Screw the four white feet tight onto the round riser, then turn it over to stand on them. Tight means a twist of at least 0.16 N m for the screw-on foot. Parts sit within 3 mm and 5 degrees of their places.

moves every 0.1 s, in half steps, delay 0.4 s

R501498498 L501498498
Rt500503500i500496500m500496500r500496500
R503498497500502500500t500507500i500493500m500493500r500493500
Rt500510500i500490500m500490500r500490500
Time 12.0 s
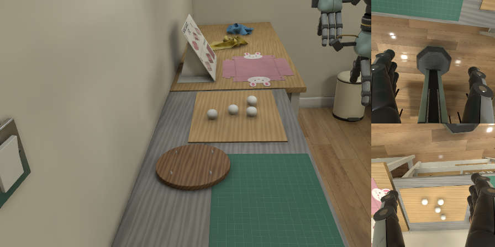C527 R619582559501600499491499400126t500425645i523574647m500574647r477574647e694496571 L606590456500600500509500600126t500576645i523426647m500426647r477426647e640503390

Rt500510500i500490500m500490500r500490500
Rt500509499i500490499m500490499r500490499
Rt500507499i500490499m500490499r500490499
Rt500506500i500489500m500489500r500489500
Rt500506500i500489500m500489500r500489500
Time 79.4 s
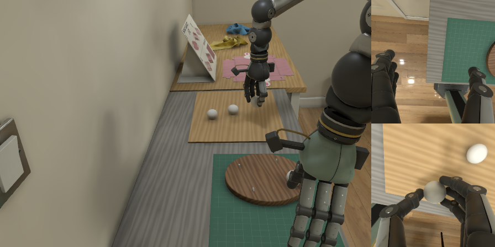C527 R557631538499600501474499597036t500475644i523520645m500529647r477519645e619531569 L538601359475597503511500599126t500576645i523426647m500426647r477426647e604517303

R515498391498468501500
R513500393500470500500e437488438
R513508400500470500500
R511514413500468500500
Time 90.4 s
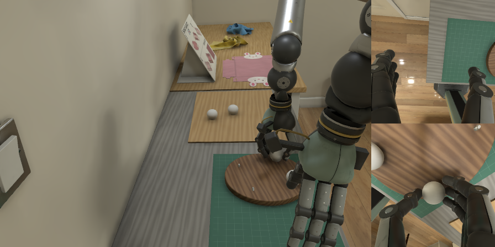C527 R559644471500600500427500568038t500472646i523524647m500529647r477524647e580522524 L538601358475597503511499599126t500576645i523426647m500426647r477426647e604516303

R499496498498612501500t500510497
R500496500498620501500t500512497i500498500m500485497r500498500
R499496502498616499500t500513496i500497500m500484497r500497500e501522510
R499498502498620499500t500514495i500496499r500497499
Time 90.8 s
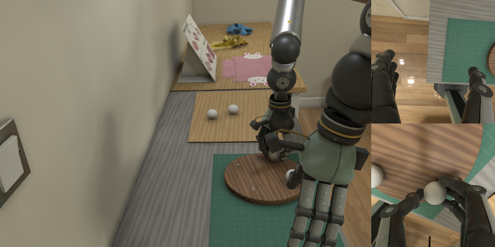C527 R558644471500600500456500590036t500476644i523519645m500530647r477519645e580525525 L538601358475597503511499599126t500576645i523426647m500426647r477426647e604516303

R499498504498620501500i500497499
R500498506498620501500t500512496i500498499m500488497r500498499
R502496506498616501500t500511497i500499500m500489498r500499500
R502496508498618501500t500510497i500500501r500500501e504518513
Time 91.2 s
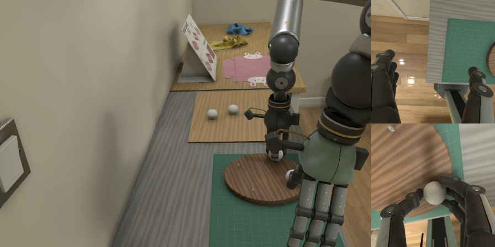C527 R557644471500600500541500591036t500476645i523518645m500529647r477518645e580530529 L538601358475597503511499599126t500576645i523426647m500426647r477426647e604516303

R504498507498618501500t500509497e503510510
R504498505498618501500t500509498m500489498e502510508 Le495504504
R506498505498620501500t500508498i500500499m500490498r500500499
R506496505498618501500t500507498m500491498
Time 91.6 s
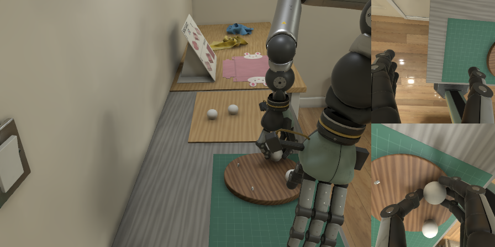C527 R557644471500600500597500525036t500475645i523518645m500529647r477518645e581536532 L538601358475597503511499599126t500576645i523426647m500426647r477426647e604516303

R506498505500618500500t500506498i500501499r500501499e502522506
R507498504499620498500i500501500r500501500
R507498502498620501500t500507498i500499500m500488497r500499500e501508504 Le495500504
R506498500498622501500t500509497m500487497e501502502
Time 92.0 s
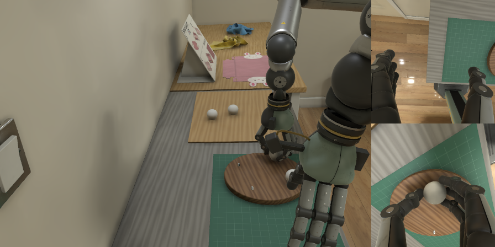C527 R558644472500600500580500440036t500475645i523519646m500529647r477518646e582539534 L538601358475597503511499599126t500576645i523426647m500426647r477426647e604517303

R506496498498618501500i500498499e496490495 Le495496504
R506498498498618501500
R505498496498620501500i500499500e496496495 Le499498502
R505498496498618499500e496488495
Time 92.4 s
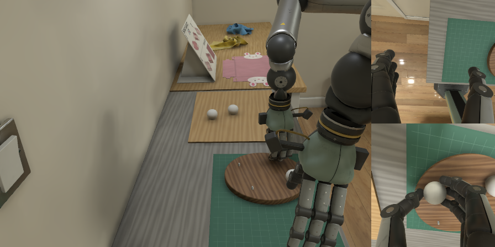C527 R559644473500600500503500400036t500475645i523519645m500529647r477519645e582543536 L538601358475597503511500599126t500576645i523426647m500426647r477426647e604517303

R503496497498618499500 Le495500504
R501498498500618500500
R502498499500592500500e498514501
R502496499500548500500
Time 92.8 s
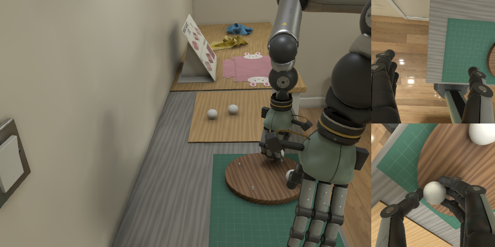C527 R559644472499600500424499435036t500475645i523519645m500529647r477519645e582543536 L538601358475597503511499599126t500576645i523426647m500426647r477426647e604516303

R502498501
hold
hold
Rt500504499m500494499
